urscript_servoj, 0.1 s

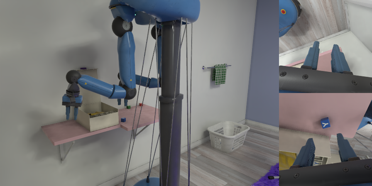R joints -26 -12 117 3 -104 -66, 333 -82 148, 0 5 -100, -100 -4 0, 51. L joints 60 -10 126 10 -110 -106, 263 456 211, 19 0 -98, 75 64 15, 30. Torso joints 824. Base. Camera -609 1116 556, 53 -82 -21, -84 -54 -1
servoj([-0.4549, -0.2045, 2.0377, 0.0472, -1.8099, -1.1477]) # right
rq_move(116) # right
servoj([1.0529, -0.1688, 2.1948, 0.1821, -1.9219, -1.8544]) # left
rq_move(174) # left
set_torso([0.824])
set_base([0.000, 0.000, 0.0000])

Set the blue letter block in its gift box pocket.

servoj([-0.4470, -0.2147, 1.9900, 0.0472, -1.7556, -1.1861]) # right
rq_move(112) # right
servoj([1.0520, -0.1681, 2.1937, 0.1815, -1.9214, -1.8537]) # left
set_base([0.000, 0.000, 0.0007])
